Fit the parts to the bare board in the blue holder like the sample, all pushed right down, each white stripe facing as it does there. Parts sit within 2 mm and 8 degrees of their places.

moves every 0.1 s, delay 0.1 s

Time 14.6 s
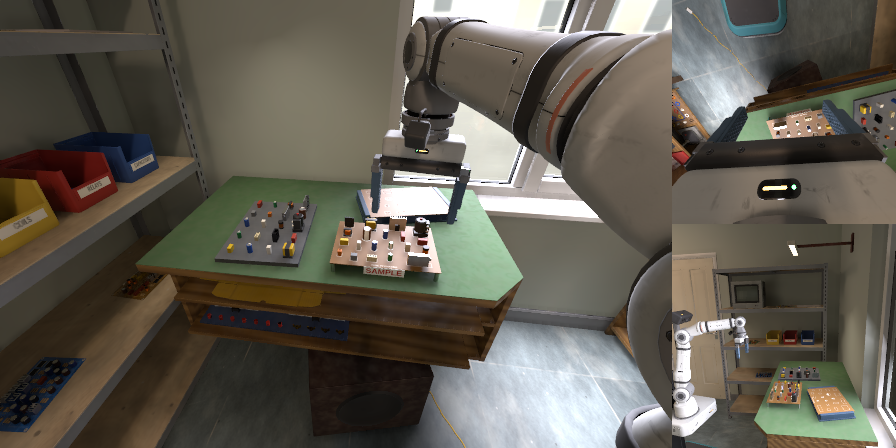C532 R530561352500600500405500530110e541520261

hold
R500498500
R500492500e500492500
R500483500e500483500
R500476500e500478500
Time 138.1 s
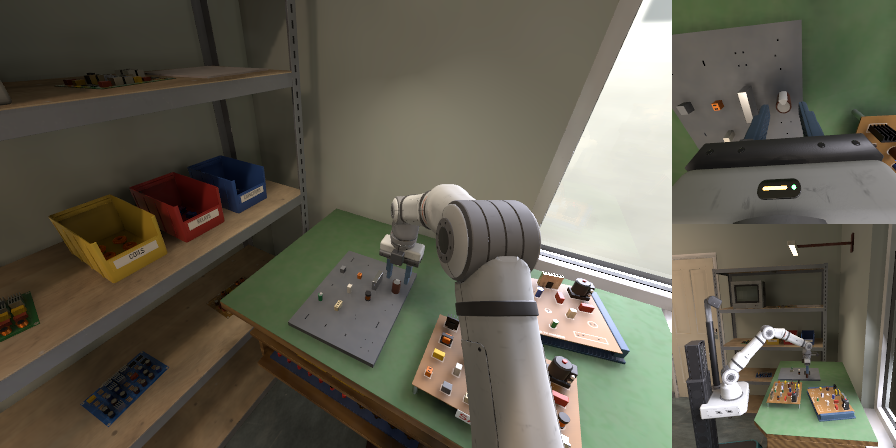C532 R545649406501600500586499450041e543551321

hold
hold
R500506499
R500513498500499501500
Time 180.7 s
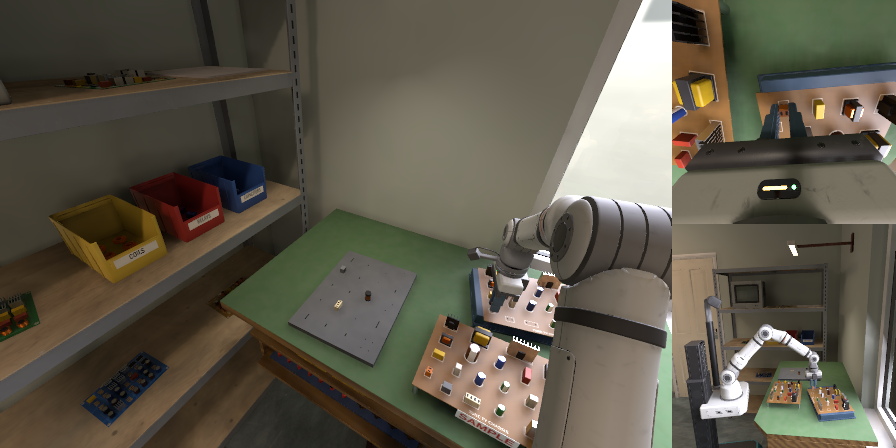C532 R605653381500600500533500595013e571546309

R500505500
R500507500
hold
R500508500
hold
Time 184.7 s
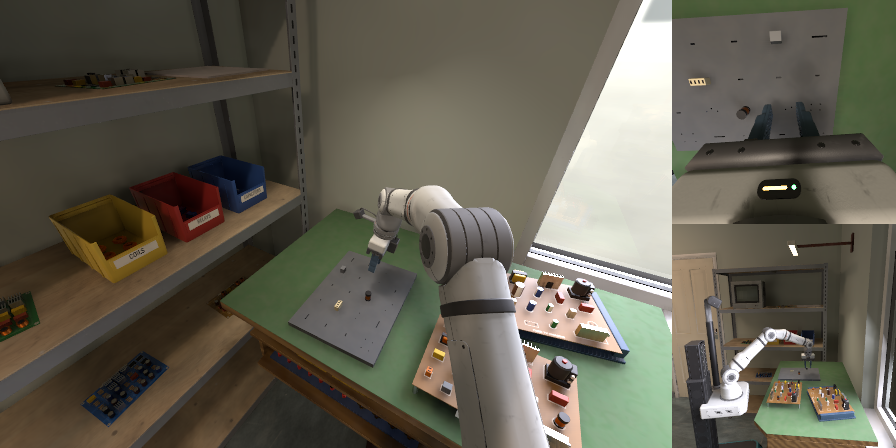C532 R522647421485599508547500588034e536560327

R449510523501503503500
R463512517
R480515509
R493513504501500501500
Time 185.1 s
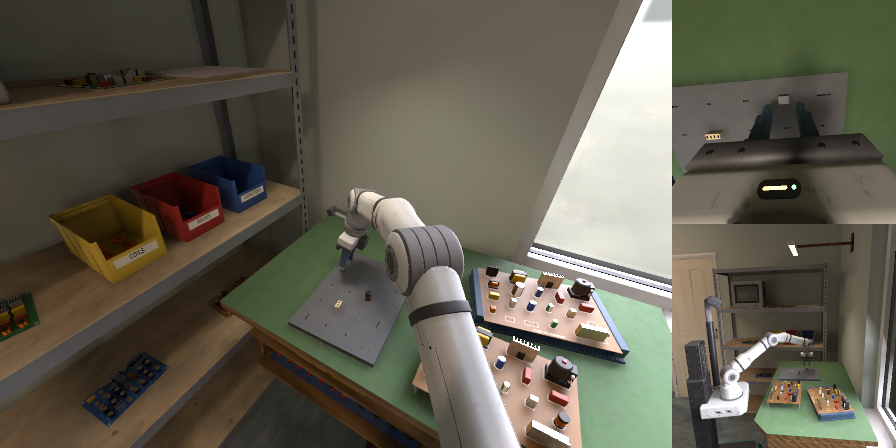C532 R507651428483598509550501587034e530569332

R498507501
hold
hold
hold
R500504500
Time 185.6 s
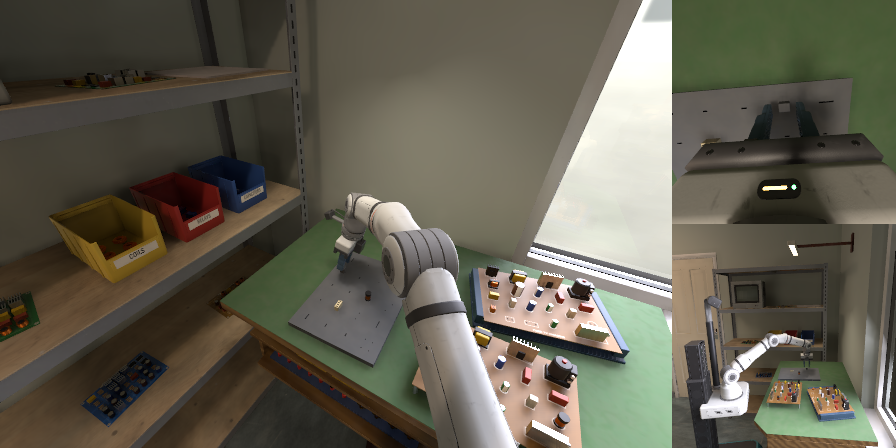C532 R505654428482598510550500587034e529571334

R500508500
R500513500
R500513500
R500509500
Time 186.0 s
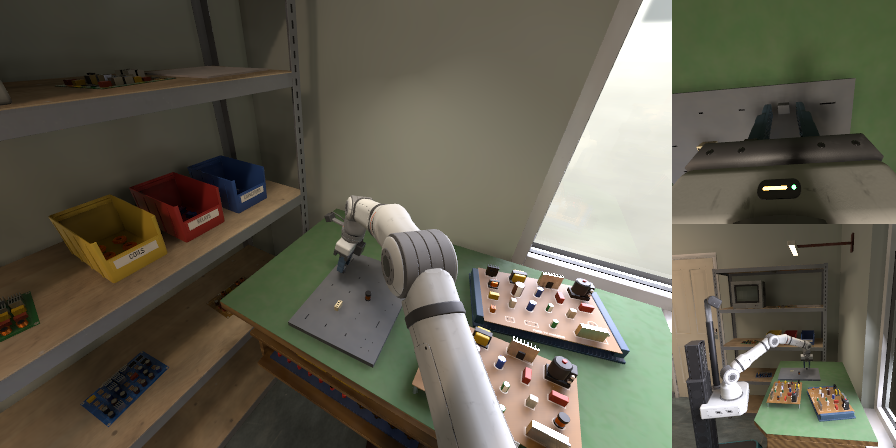C532 R505657428482598510550500587034e529572334

hold
hold
hold
R500500500500500500466
hold
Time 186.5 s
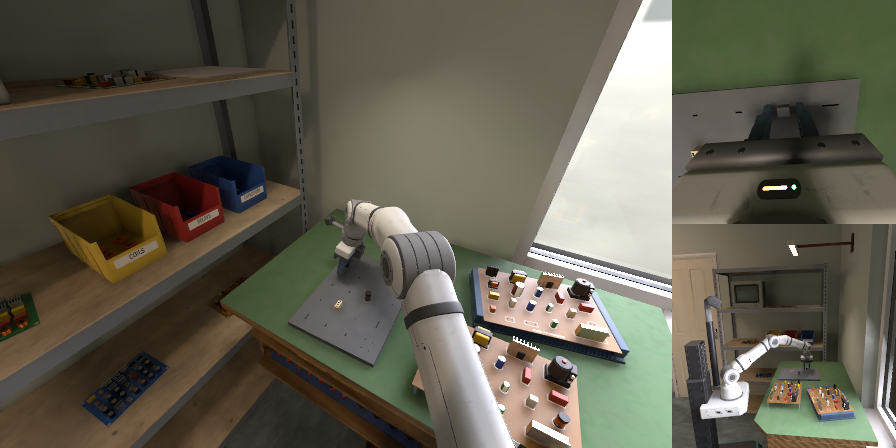C532 R505659428482598510550500587034e528573335

hold
hold
hold
hold
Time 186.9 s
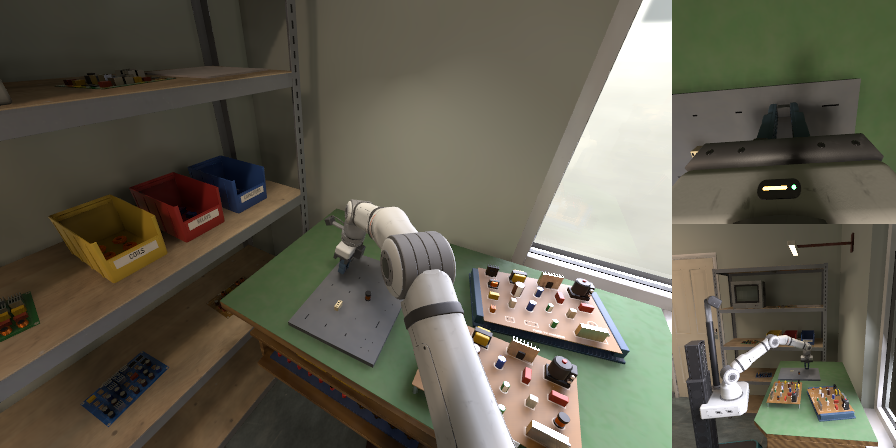C532 R505659429482598510550500587017e528573335

R501494499
R501483499
R511474494500496500500
R528472486500490500500
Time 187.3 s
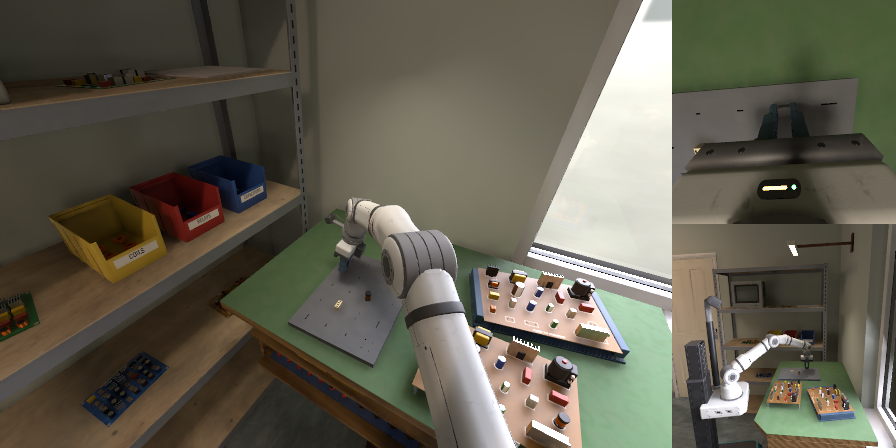C532 R506655428482598510549500587017e530570333

R545475478500484500500
R555480473500478500500
R559486470499474500500
R561490470499472500500
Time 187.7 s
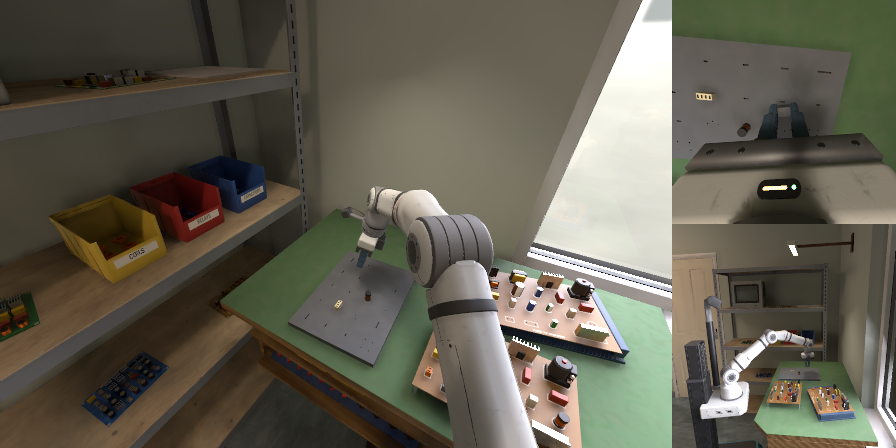C532 R522646420480598506530500595017e538560328

R561492470499470499500
R561492469500468499500
R561492469500467499500
R562493469499466500500
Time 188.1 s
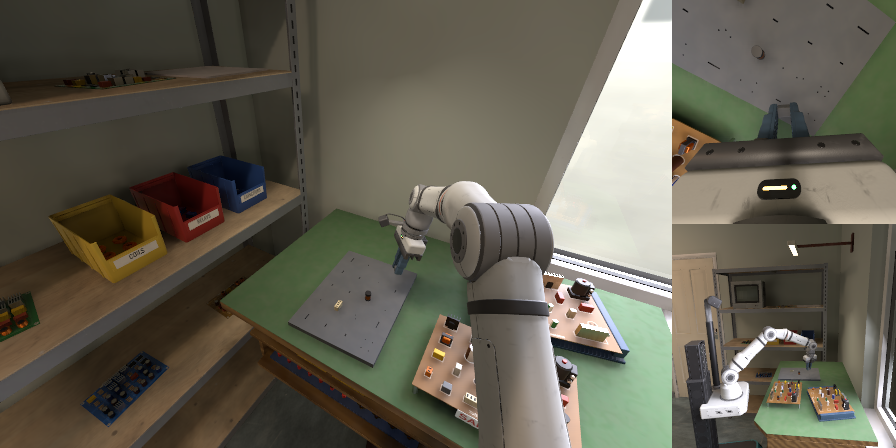C532 R550642405480598496481500598017e552551320

R562495469499466499500
R562495470499467499500
R562496470499468499500
R563498470499468500500
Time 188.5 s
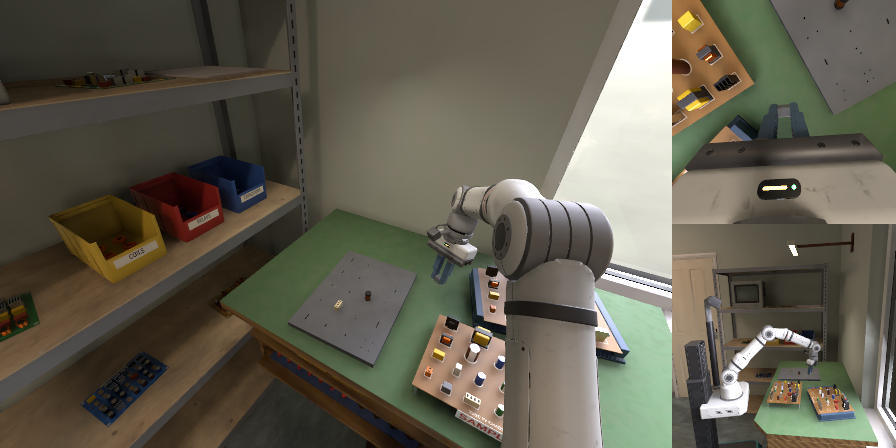C532 R573640394483598488442500582017e560549316

R563501470500470500500
R562504471500473499500
R556510474500477499500
R548517478499482499500
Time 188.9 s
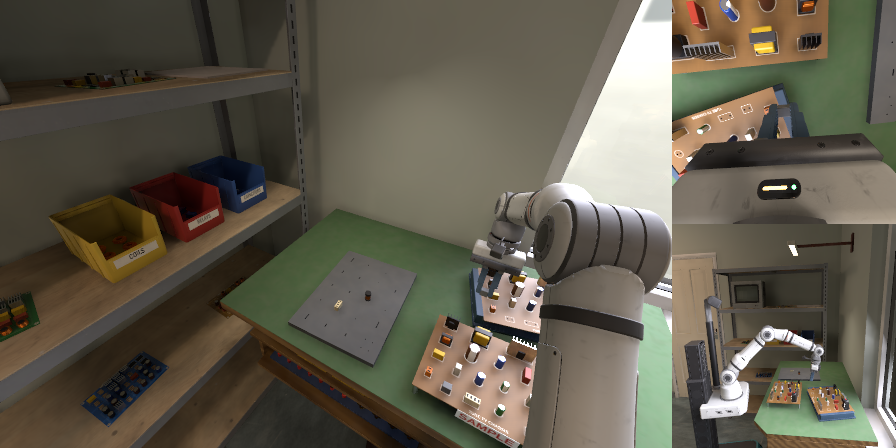C532 R599640381489598482414500550017e570548312

R533521484499488500500
R517522492500494500500
R505517498
hold
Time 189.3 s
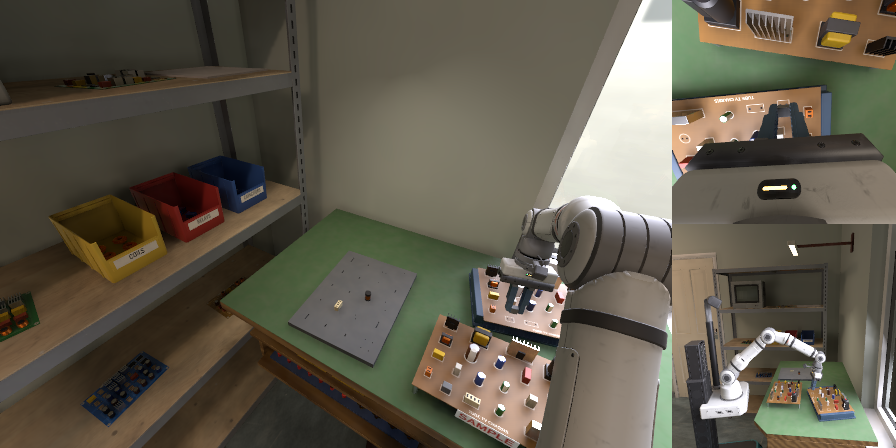C532 R613649373493598480406500533017e577551312

R500501500500500499500
hold
hold
R500502500
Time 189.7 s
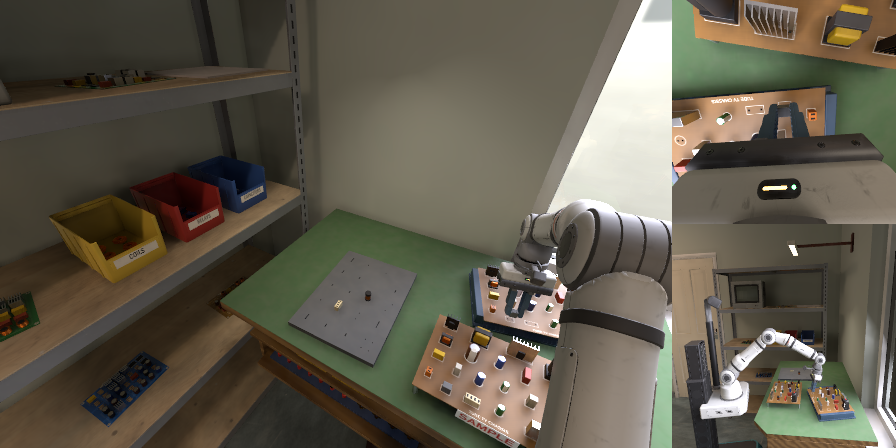C532 R614650373494598480406501533017e577551312

R499505500501500501500
R499507500
R500506500
R500506500
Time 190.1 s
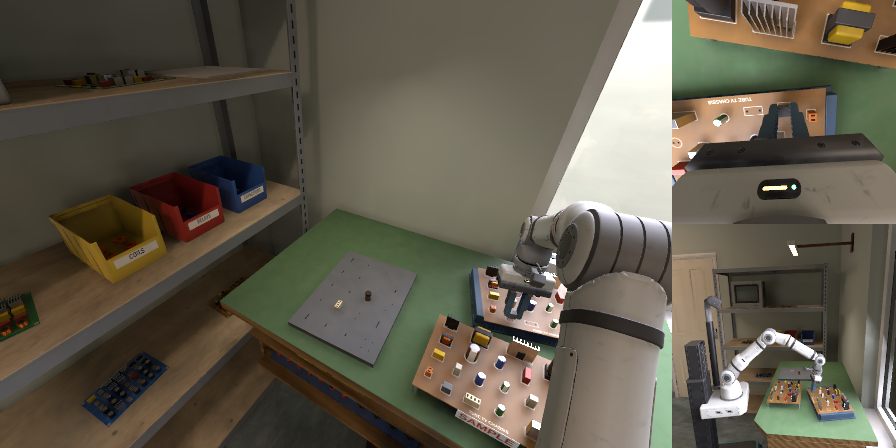C532 R613652373493598480406500533017e577552313

R500506500
R500504500
hold
hold
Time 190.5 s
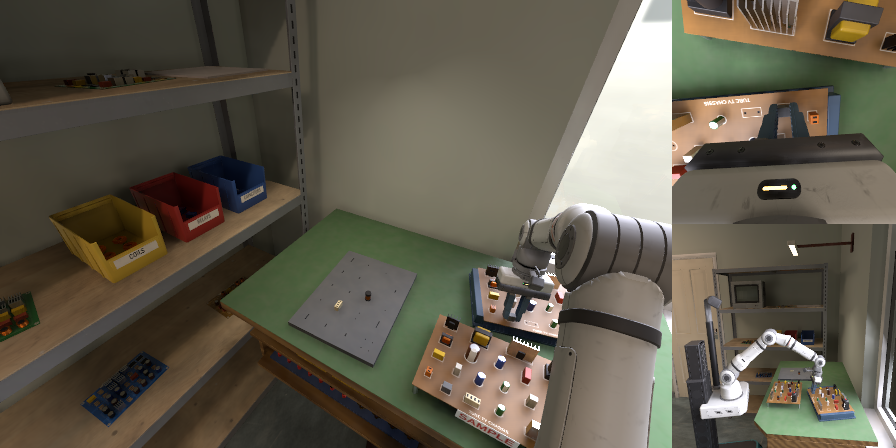C532 R613654374493598480406500533017e578553313

R500502500500500499513
hold
hold
hold
hold
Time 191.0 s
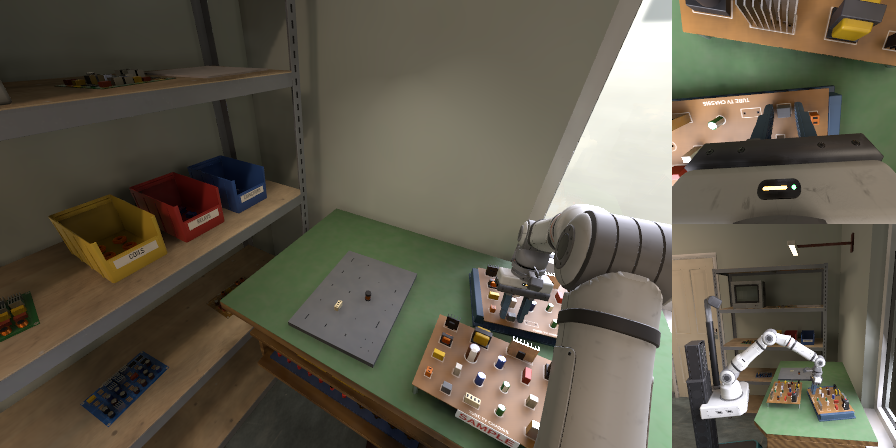C532 R613654374493598480406500533030e578553313

hold
R500494500
R500484499
R490476501
R473473503501501500500
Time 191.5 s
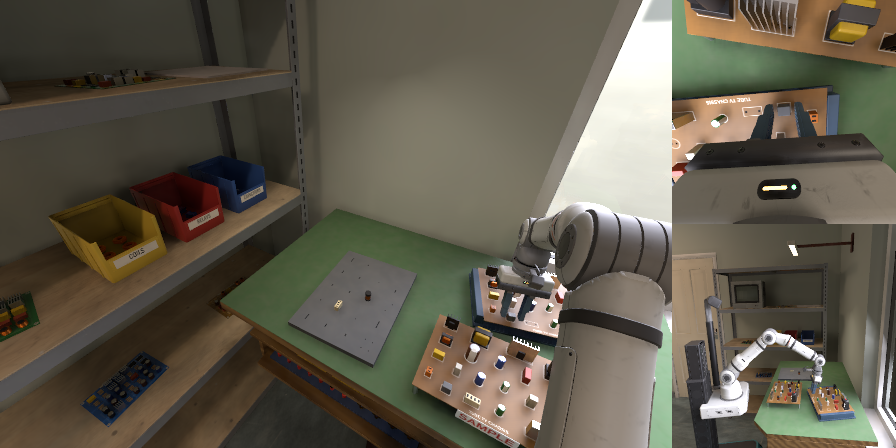C532 R613651373494598480406500533030e577551312

R455477506502501499500
R443485507502502499500
R438493508502503499500
R436497509503503499500
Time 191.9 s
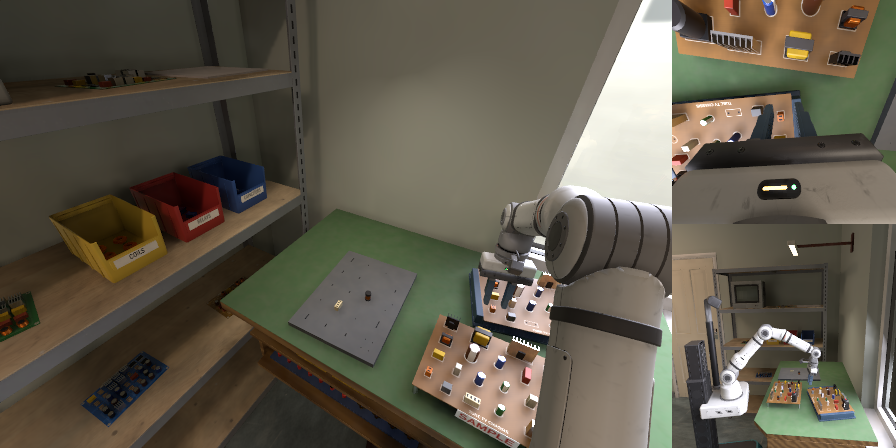C532 R597642376494598483406501534030e567544309

R436499508503503499500
R436501508504504499500
R436503509504504499500
R436502509504504499500
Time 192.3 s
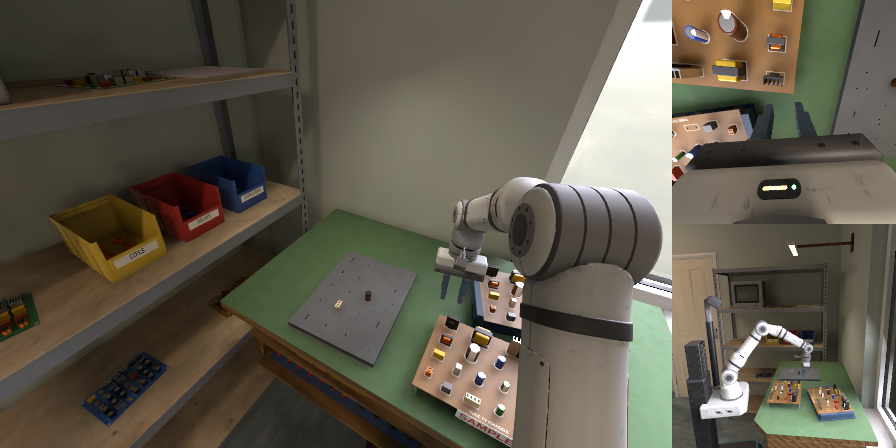C532 R567642380496599488408501540030e552539307

R436503509503504499500
R437504509503503499500
R437505509504503499500
R437505508504503499500
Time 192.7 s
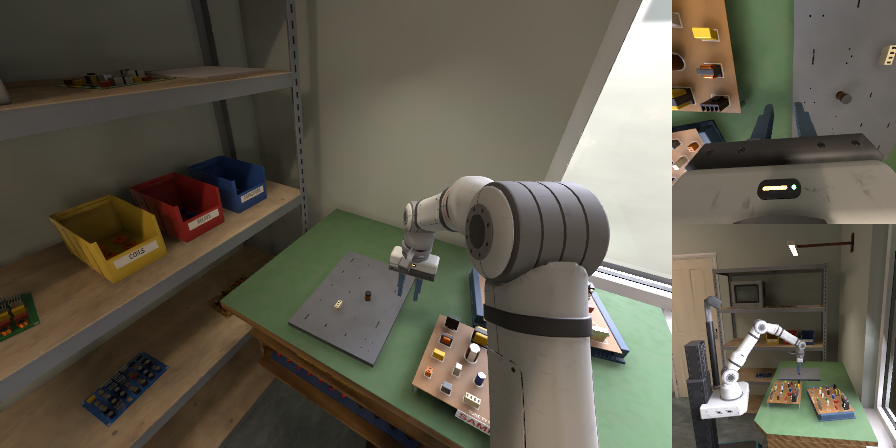C532 R540644385498600493410502544030e540540307

R437506508504503499500
R437508509503503499500
R442511508503503500500
R451514506502502500500
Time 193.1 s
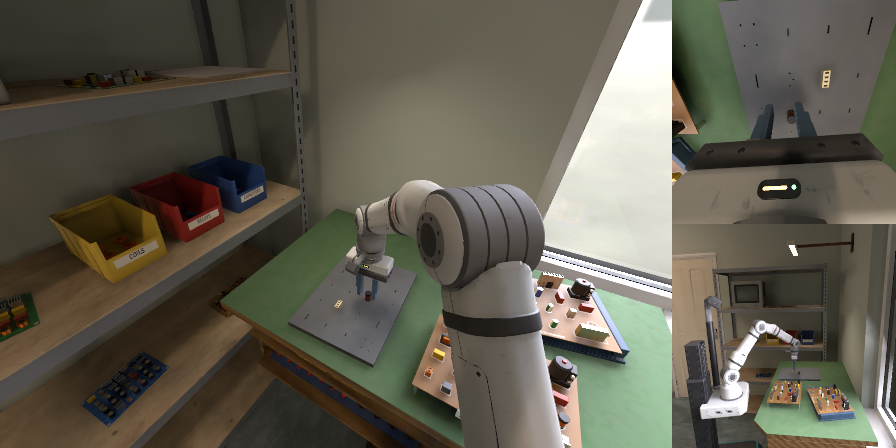C532 R517646388500600497412502548030e531542309

R466516504
R483518502501501500500
R495515501
hold
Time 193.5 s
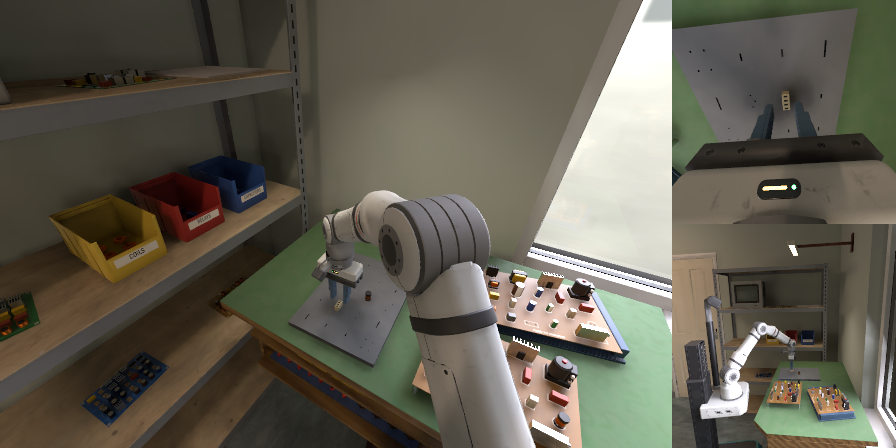C532 R502653390501600499413501550030e523547313

R500501500
hold
hold
R499504500500499501500
R499508500
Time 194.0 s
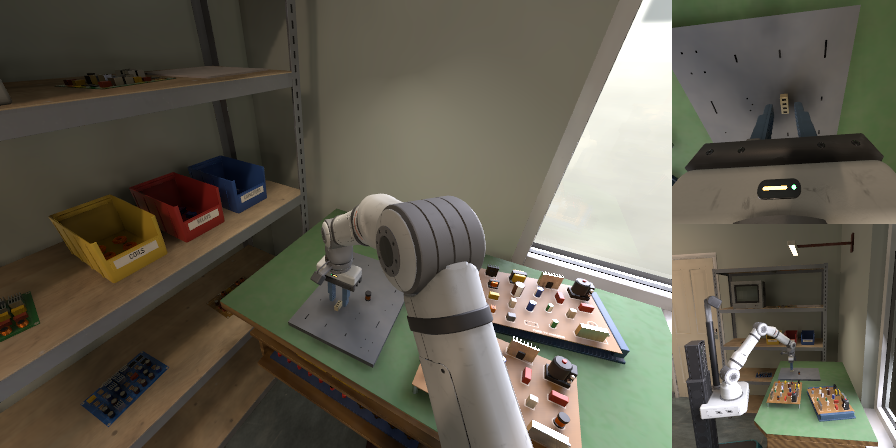C532 R501655391501600500414501550030e522548314

R499512500
R500512500
R500508499
hold
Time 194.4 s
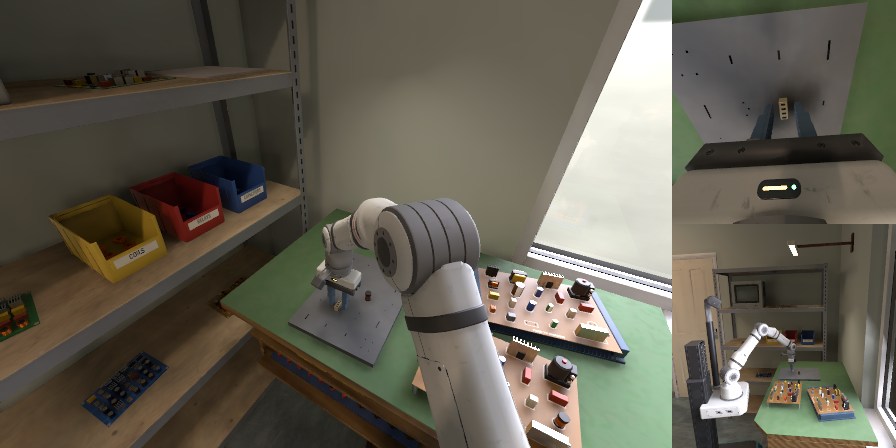C532 R501659391500600500413500550030e522549315

hold
hold
R500500500500500500470
hold
hold
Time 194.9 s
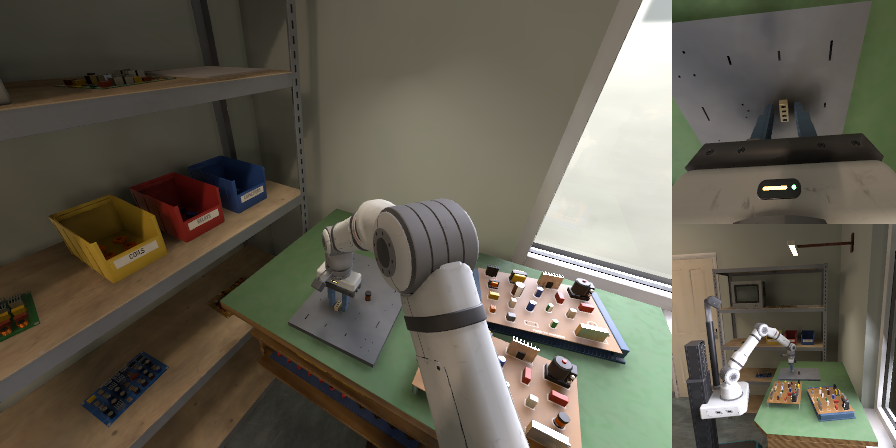C532 R501660390500600500413500550030e522549316

hold
R500499500
hold
R500494500
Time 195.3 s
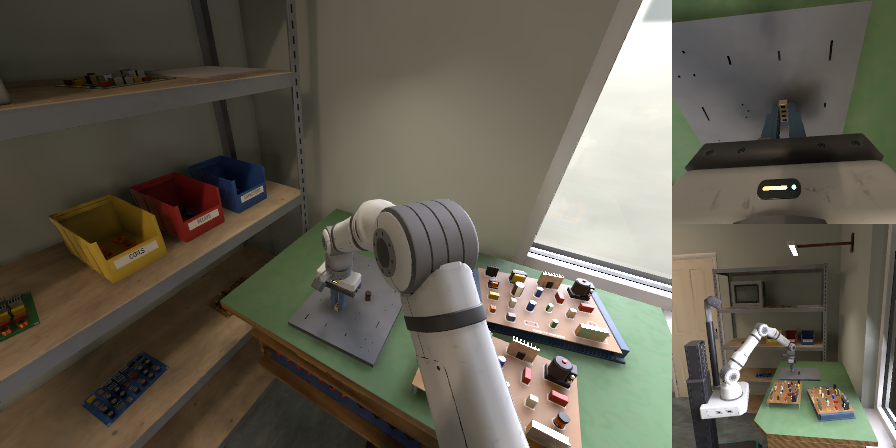C532 R501660390500600500413500550011e522549316

R501485500
R512478498500503500500
R530477495500507500500
R547481493500512500500
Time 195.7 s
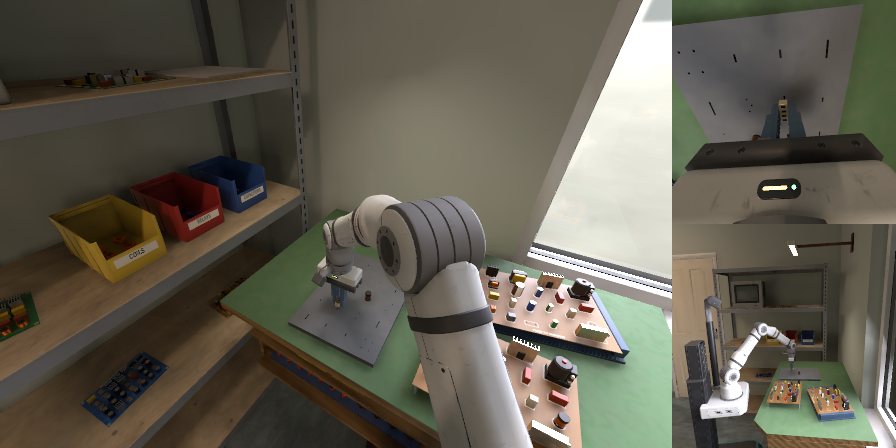C532 R505653390500600500415500552011e526545312

R557486492500515500500
R562490491500518500500
R563491491500519500500
R563492491499521500500
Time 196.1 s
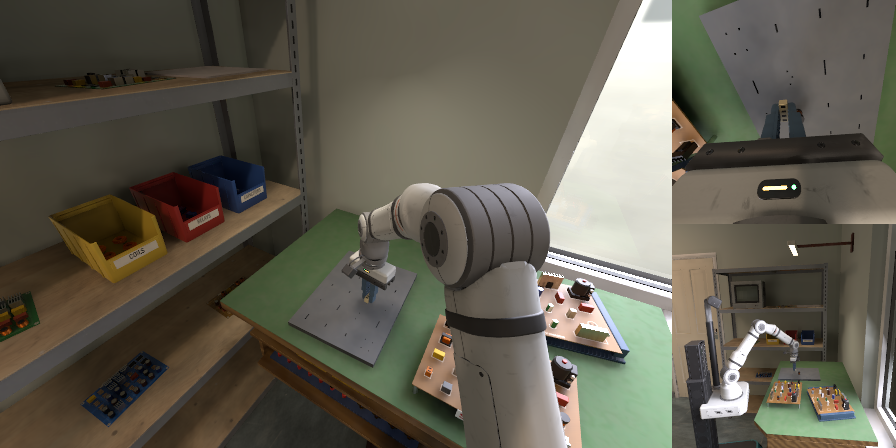C532 R525648387499600500426499568011e535540308

R562493491499522499500
R562494491500522499500
R562494490500522499500
R563494490500523500500
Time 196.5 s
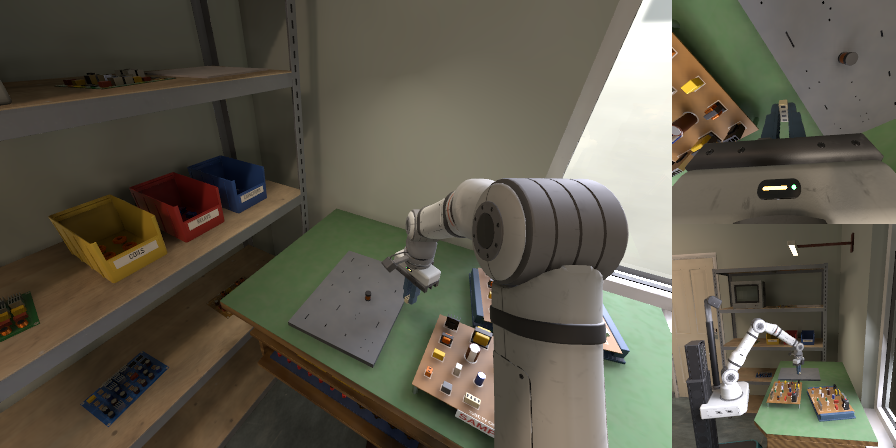C532 R551645382499600500451500587011e546537304

R563494491500523500500
R563495491500523499500
R562496491500523499500
R562497491500522499500
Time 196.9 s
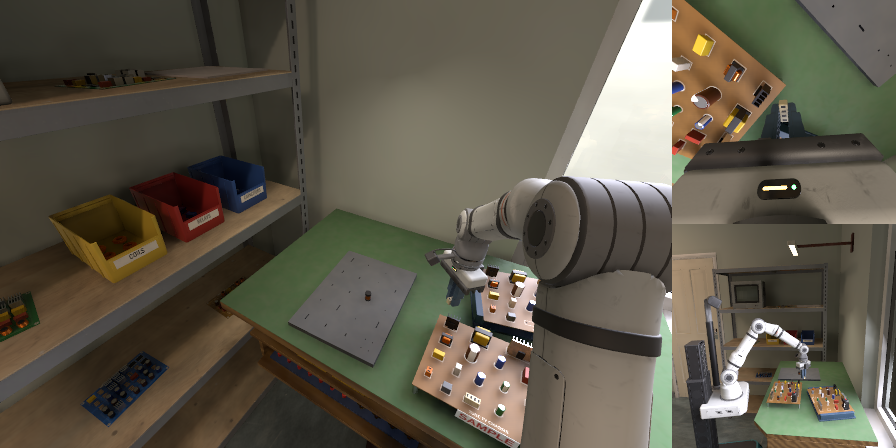C532 R578643378499600500482500598011e557536301

R563498491500521500500
R563501491500519500500
R562504491499518499500
R556507492499516499500
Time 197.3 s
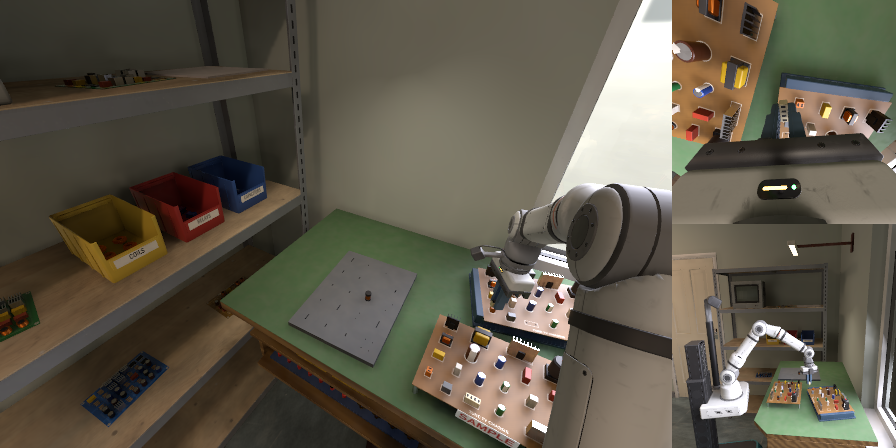C532 R604642374499600500513500599011e568539300

R547512493500512499500
R533515495501508499500
R517517498
R505514499500501500500
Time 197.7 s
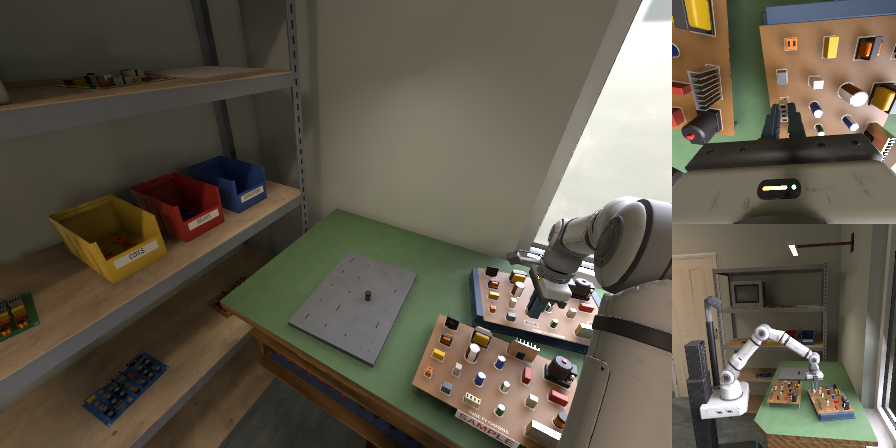C532 R624647370500600500531500595011e578544302

R501507500
hold
hold
hold
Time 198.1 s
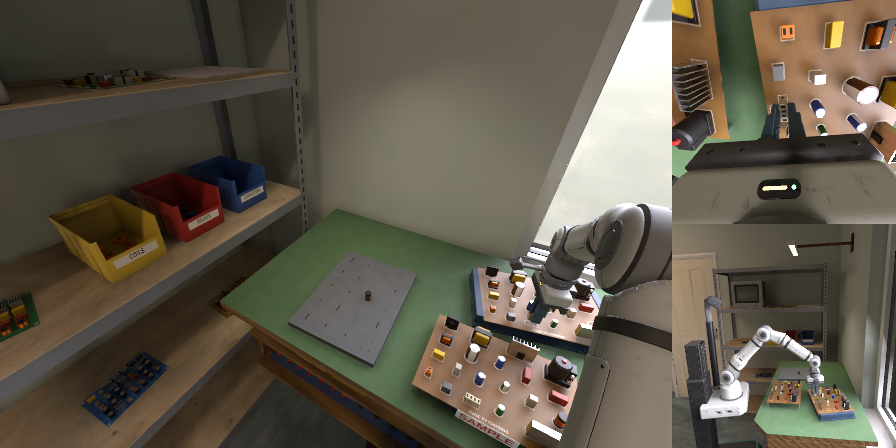C532 R625651370500600500532500595011e580545303

R500503499
R500506499
R500507499
R500506500
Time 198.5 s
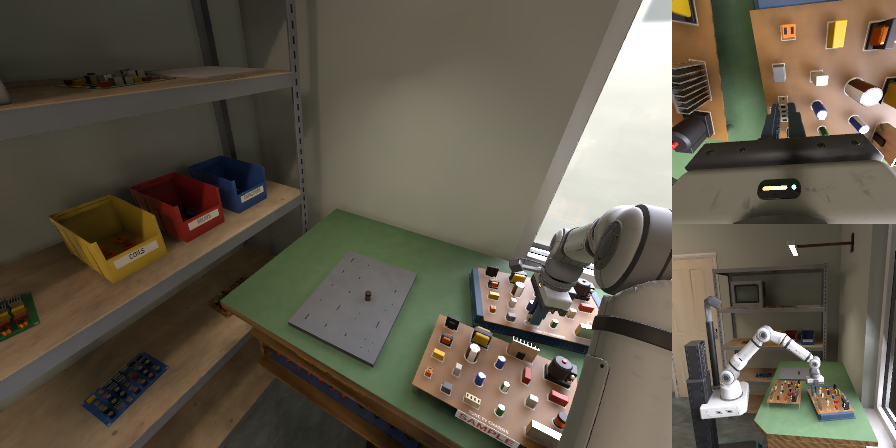C532 R625652370500600500532500595011e580546304

R500506500
R500506500
hold
hold
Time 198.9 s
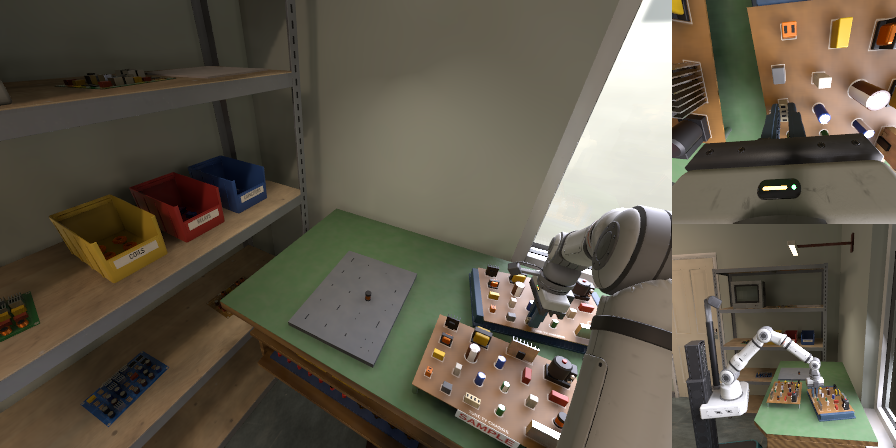C532 R625654370500600500532500595011e581547305

R500502500499500500523
hold
hold
hold
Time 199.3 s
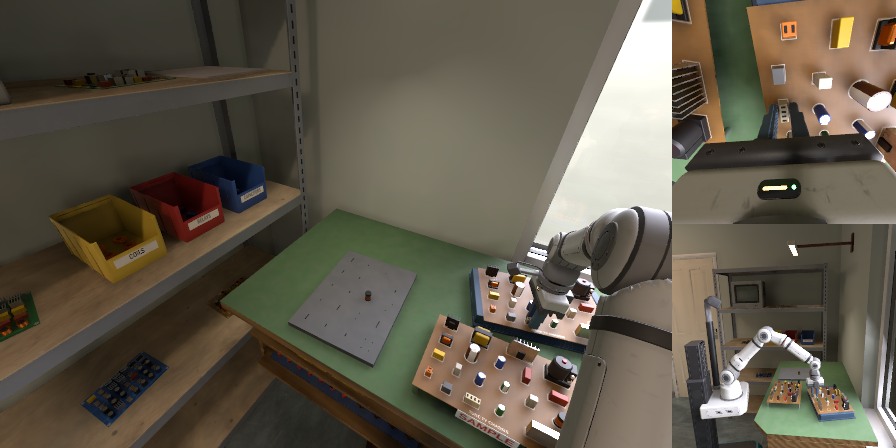C532 R625655370500600499532501595026e581547305

hold
hold
R500495500
R500485500
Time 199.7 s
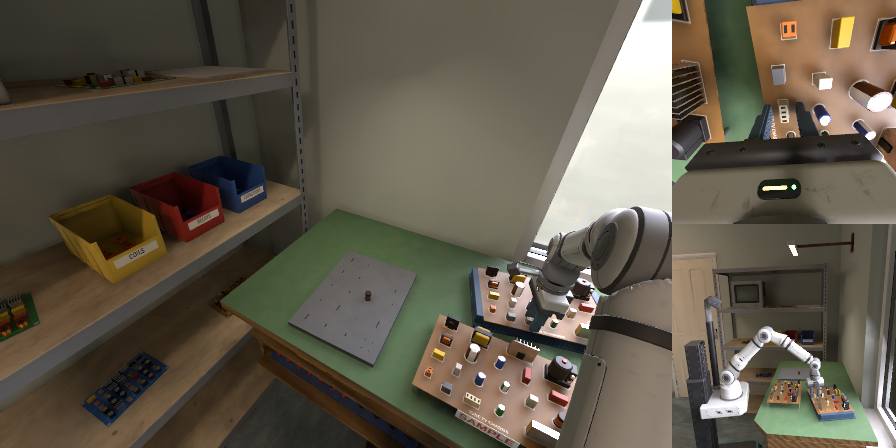C532 R625655370500600499532501595034e581547305

R492477502501501500500
R477473505
R461477509500502500500
R449483513
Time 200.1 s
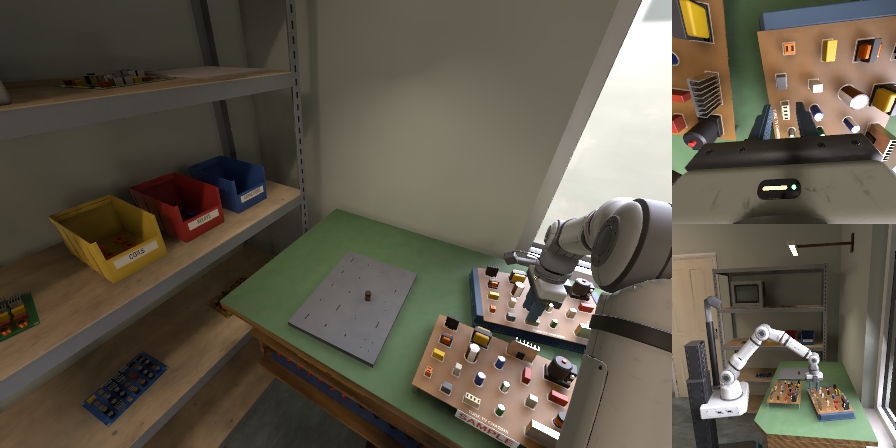C532 R619646372500600500533500594034e577543302

R442490515500503500500
R440494515500503500500
R440497515500503500500
R440499515500503501500
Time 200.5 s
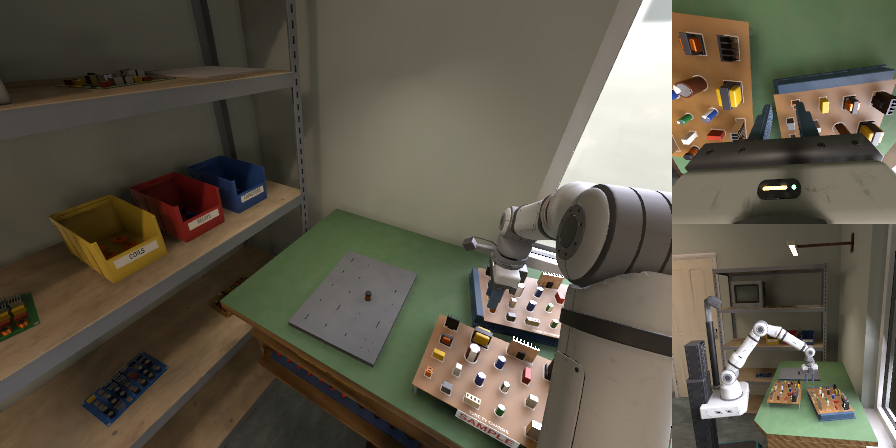C532 R595642378501600500537500593034e566539302

R440499515500504501500
R441499515500504501500
R441500515500504501500
R440501515500504501500
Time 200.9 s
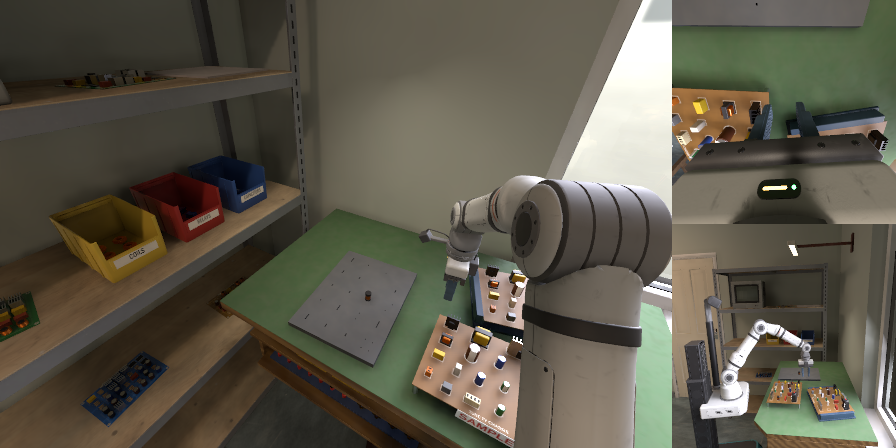C532 R570641385500600500542500591034e555538304

R440502516500503500500
R440503516500503500500
R441505515500503501500
R442506514501503501500
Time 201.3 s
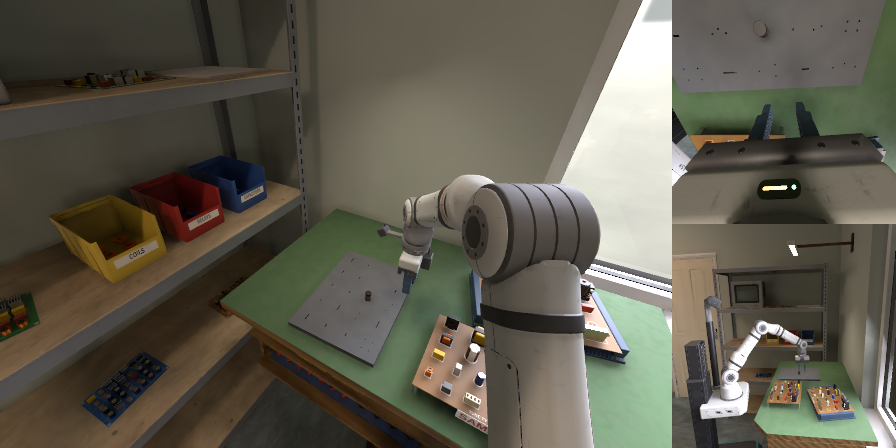C532 R545642392501600499547500588034e544541309

R448510513
R457514511500502500500
R471517508
R485517504
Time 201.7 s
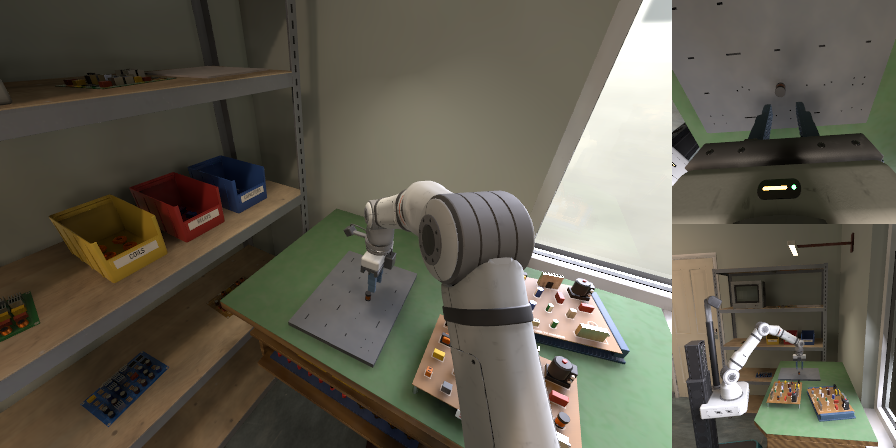C532 R525647398501600499550500587034e535546314

R495513501
hold
R500501500
hold
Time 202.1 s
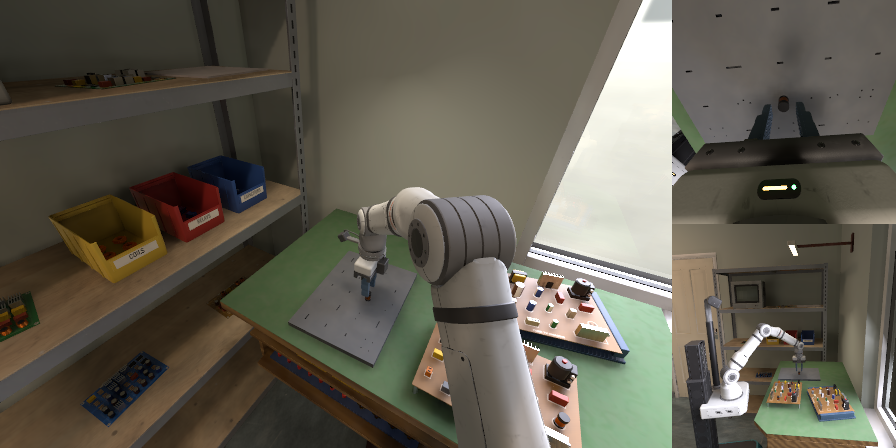C532 R523652398500600500550500587034e533549317

hold
R501506500
R501512499
R501516499
R500514500
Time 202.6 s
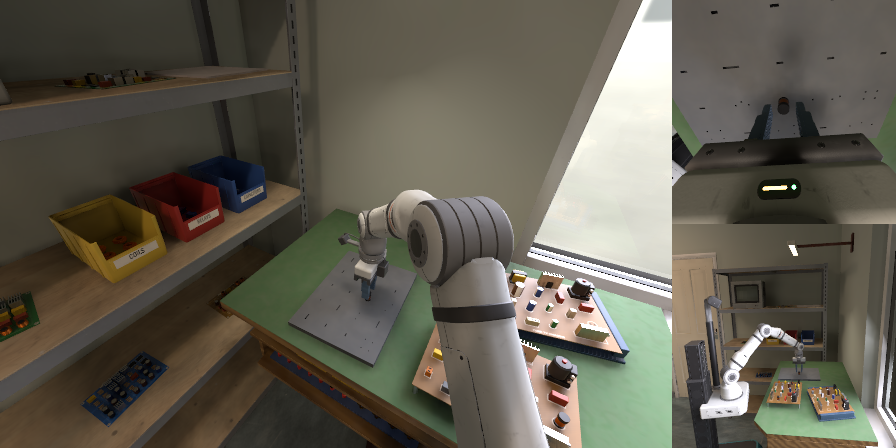C532 R523655398500600500550500587034e533549318

R500512500
R500509500
hold
hold
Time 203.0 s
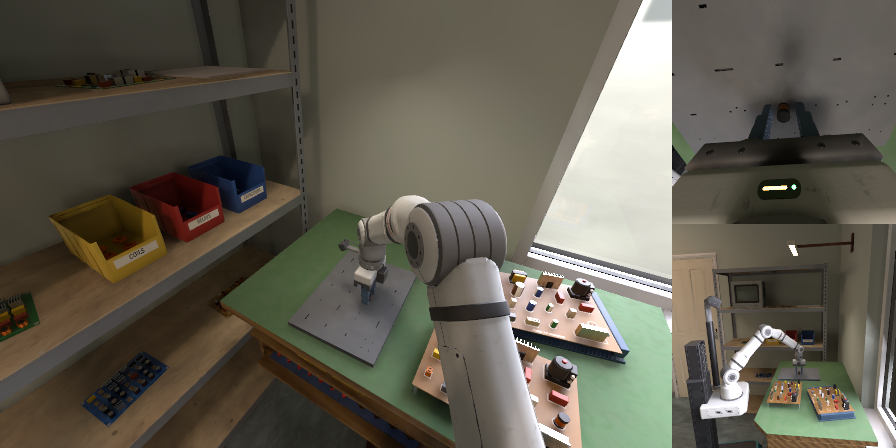C532 R523660398500600500550500587034e532551320

hold
R500500500500501500466
hold
hold
hold
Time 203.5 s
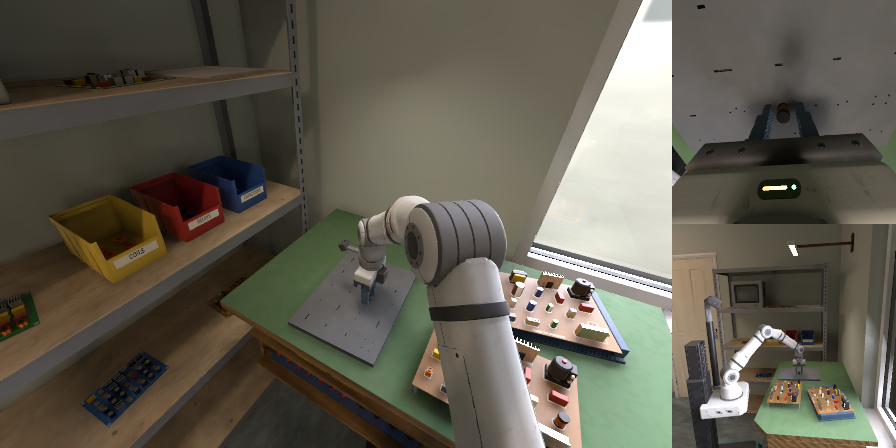C532 R523660398500600500550500586024e532551320

hold
hold
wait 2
R500494499
R501484499
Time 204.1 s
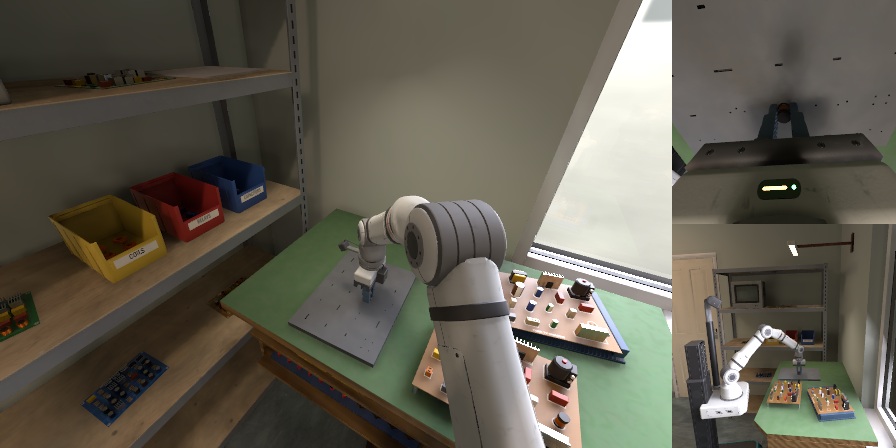C532 R523660398500600500550500586017e532551320

R512476497500502500500
R531473495500506500500
R549477491500510500500
R559482489500513500500
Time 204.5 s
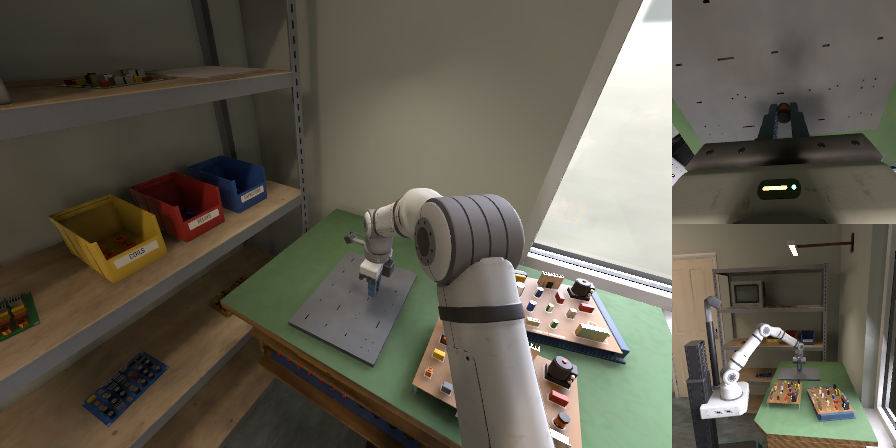C532 R531650397500600500555500583017e538545314

R563487488500516500500
R564490488500517500500
R564492488500518500500
R564493488499519499500
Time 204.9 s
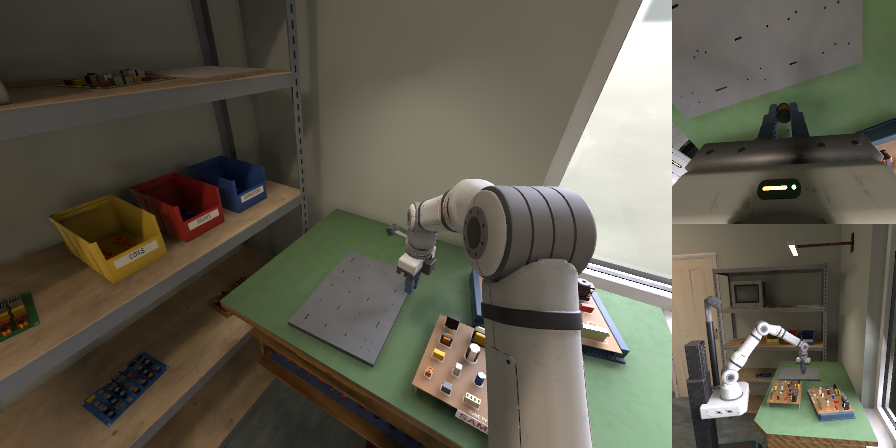C532 R557645391499600500573500569017e550541309

R565493488499520499500
R565494488500520499500
R565494488500521499500
R565494488500521500500
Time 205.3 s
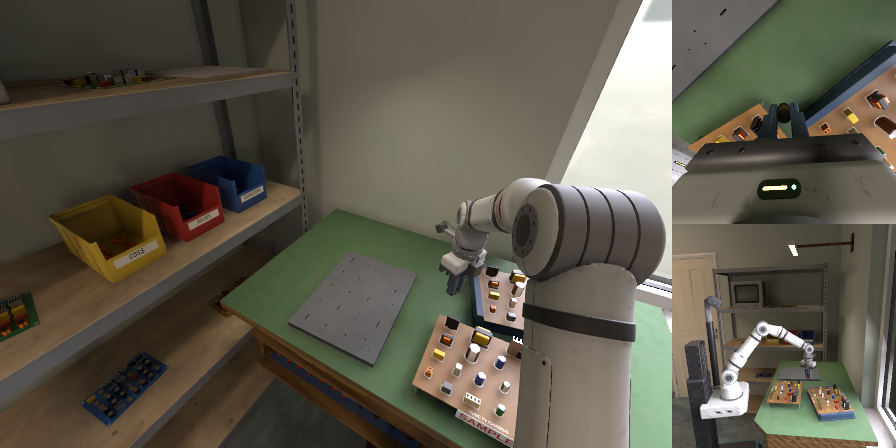C532 R581643386500600500588500548017e559541307

R565495488500521500500
R565496487500521499500
R564496488500520499500
R564497488500520499500
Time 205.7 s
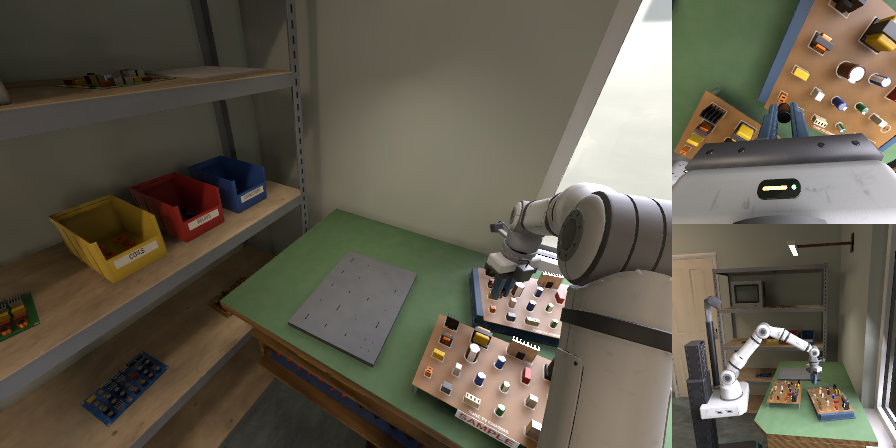C532 R609641381500600500598500519017e571543305

R565499488500520500500
R565500488500519500500
R565503488500517499500
R564506488500516499500
